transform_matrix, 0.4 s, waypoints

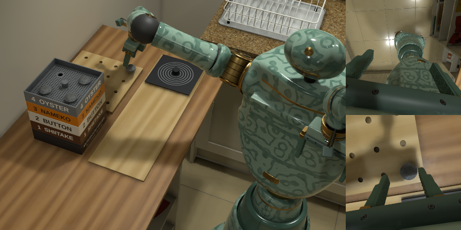R 44 -719 84, 7 -23 -97, -96 -29 0, 56. L 308 162 377, 0 0 -100, 0 -100 0, 110. Base. Camera 1183 330 1327, -57 -41 -71, -62 78 5
right matrix: 0.281 -0.957 0.074 0.044 -0.928 -0.291 -0.232 -0.719 0.244 -0.004 -0.970 0.084; gripper: 0.056
left matrix: 1.000 0.003 -0.002 0.308 0.003 -1.000 -0.003 0.162 -0.002 0.003 -1.000 0.377; gripper: 0.110
base: 0.000 0.000 0.000

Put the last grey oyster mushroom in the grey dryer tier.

right matrix: 0.280 -0.957 0.075 0.034 -0.925 -0.290 -0.246 -0.721 0.257 -0.001 -0.966 0.071
left matrix: 1.000 0.003 -0.002 0.309 0.003 -1.000 -0.003 0.162 -0.002 0.003 -1.000 0.377
base: 0.000 0.000 0.001
